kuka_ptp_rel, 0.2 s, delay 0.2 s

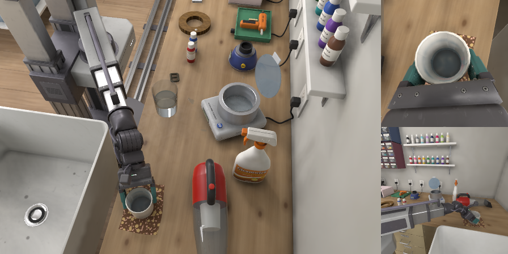R joints 59 68 68 -13 -39 -163, 377 -594 43, 28 -74 -62, -94 -35 0, 77. Torso joints 466. Camera 574 -878 944, -8 53 -84, 99 16 0

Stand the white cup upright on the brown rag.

GRIP(94.0)
